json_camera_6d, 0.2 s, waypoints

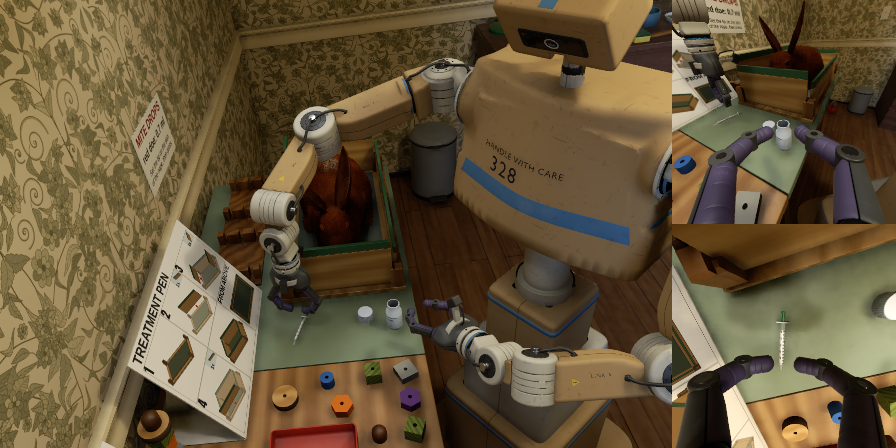R -89 207 1270, 12 78 61, 95 8 -29, 20, tips 0 -19 130, 0 18 130. L 177 176 1124, -45 -26 85, 86 -39 34, 24, tips 0 20 146, 0 -20 146. Base. Camera 984, -12 -78 -61
{"right": {"position": [-0.089, 0.207, 1.270], "rotation": [0.278, -0.620, 0.734, 0.953, 0.081, -0.293], "gripper": 0.020, "thumb": [0.000, -0.019, 0.130], "index": [0.000, 0.018, 0.130]}, "left": {"position": [0.177, 0.176, 1.124], "rotation": [-0.245, -0.883, -0.400, 0.857, -0.390, 0.336], "gripper": 0.024, "thumb": [0.000, 0.020, 0.146], "index": [0.000, -0.020, 0.146]}, "base": [0.000, 0.000, 0.000]}

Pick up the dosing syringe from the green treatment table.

{"right": {"position": [-0.090, 0.227, 1.286], "rotation": [0.331, -0.610, 0.720, 0.936, 0.119, -0.330], "gripper": 0.020, "thumb": [0.000, -0.019, 0.130], "index": [0.000, 0.018, 0.130]}, "left": {"position": [0.177, 0.176, 1.124], "rotation": [-0.245, -0.883, -0.400, 0.858, -0.390, 0.335], "gripper": 0.024, "thumb": [0.000, 0.021, 0.146], "index": [0.000, -0.020, 0.147]}, "base": [0.000, 0.000, 0.000]}
